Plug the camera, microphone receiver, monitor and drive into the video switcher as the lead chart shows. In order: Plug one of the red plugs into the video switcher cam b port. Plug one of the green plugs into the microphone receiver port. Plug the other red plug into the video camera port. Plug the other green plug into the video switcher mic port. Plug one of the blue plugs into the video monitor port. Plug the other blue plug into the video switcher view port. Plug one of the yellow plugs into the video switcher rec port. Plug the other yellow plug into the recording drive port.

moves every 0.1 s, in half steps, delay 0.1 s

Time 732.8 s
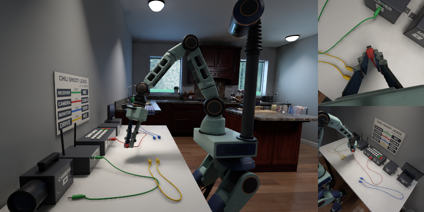C505 R462566441477594475424499564020e539437473

R452502413497552505500e482512415
R452502413497552505500e484518415
R453504417498552507500e488524407
R456504420498550507500e497528396
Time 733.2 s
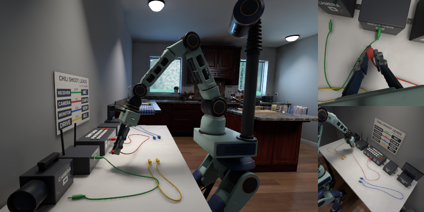C505 R451566422466593485454498589020e535440455

R459502423498546507500
R466500436498538507500
R475500456499528504500
R487500479499516503500
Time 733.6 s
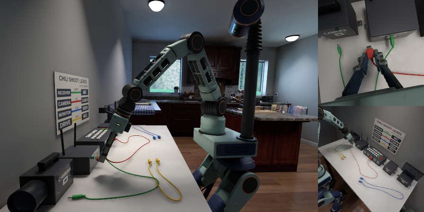C505 R443567405459591497486498599020e534447434

R496502493
hold
hold
hold
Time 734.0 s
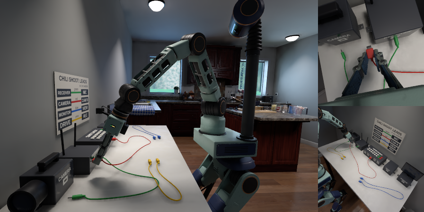C505 R441567402458591499493498600020e535449429

R497506480
R495512455
R493520429
R491522417
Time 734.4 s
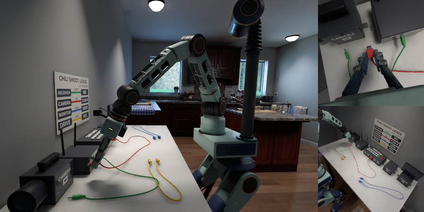C505 R440569396458591499493498600020e534451427

R483524417498498501500
R474522435
R467514465
R466508488
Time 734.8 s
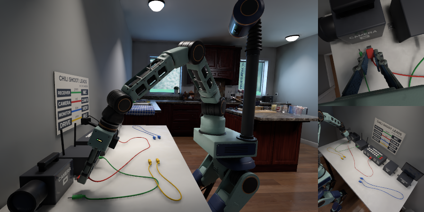C505 R436574380458591499493498600020e530460417

R480504498
hold
R500500500499500503500
hold
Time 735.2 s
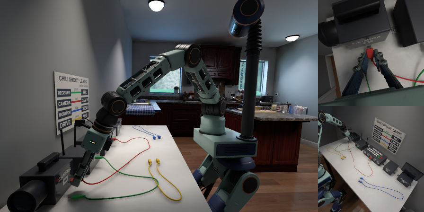C505 R432575379458591498493499600020e527464417

hold
hold
R496498499
R489498499
R487498500
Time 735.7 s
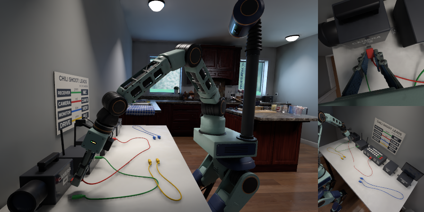C505 R432574380457590498493499600020e527463416

R489498499498500501500
R489498499
R487498500
R487500500
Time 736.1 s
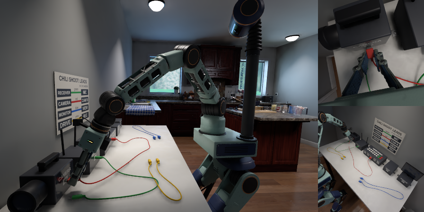C505 R430574379457590497493500600020e526464417

R485500499
R483500499
R481500500
R477500499
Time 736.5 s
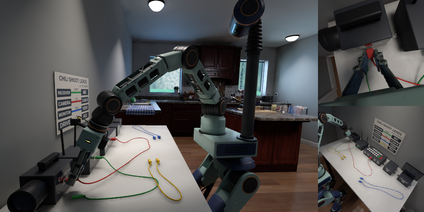C505 R428574379458591497493500600020e524465417

R474500498
R477500499
R472500499
R466500499
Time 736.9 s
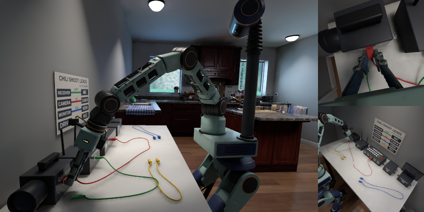C505 R427574379459591498493499600020e523467417

R498502501499500503500
R498502501
hold
hold
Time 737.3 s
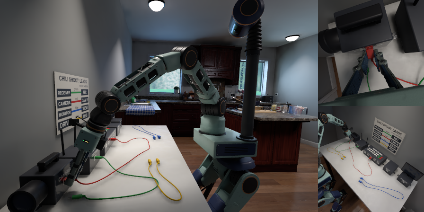C505 R427574379458591497493500600020e524466417

hold
hold
R501500502501498502500
R505500503
hold
